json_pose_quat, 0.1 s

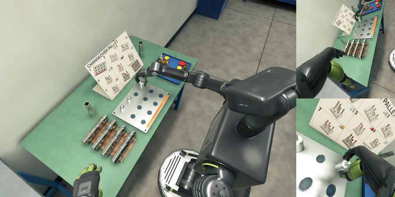R 613 -266 66, 0 0 -100, 99 -11 0, 43, tips 15 18 125, 24 76 126, 7 76 125, -10 40 60, -22 39 55. L 371 387 337, 0 -1 -100, -71 71 -1, 96, tips 15 12 123, 21 -106 124, 4 -106 125, -13 -107 122, -28 -104 102. Base. Camera 194 352 977, 28 -48 -83, -86 -50 0
{"right": {"position": [0.613, -0.266, 0.066], "rotation": [0.001, 0.743, 0.669, -0.002], "gripper": 0.043, "thumb": [0.015, 0.018, 0.125], "index": [0.024, 0.076, 0.126], "middle": [0.007, 0.076, 0.125], "ring": [-0.010, 0.040, 0.060], "little": [-0.022, 0.039, 0.055]}, "left": {"position": [0.371, 0.387, 0.337], "rotation": [0.001, -0.383, 0.924, -0.004], "gripper": 0.096, "thumb": [0.015, 0.012, 0.123], "index": [0.021, -0.106, 0.124], "middle": [0.004, -0.106, 0.125], "ring": [-0.013, -0.107, 0.122], "little": [-0.028, -0.104, 0.102]}, "base": [0.000, 0.000, 0.000]}

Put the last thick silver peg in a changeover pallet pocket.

{"right": {"position": [0.614, -0.282, 0.090], "rotation": [0.002, 0.754, 0.657, -0.002], "gripper": 0.047, "thumb": [0.015, 0.015, 0.125], "index": [0.024, 0.077, 0.126], "middle": [0.007, 0.078, 0.125], "ring": [-0.010, 0.041, 0.062], "little": [-0.022, 0.039, 0.056]}, "left": {"position": [0.371, 0.386, 0.337]}}
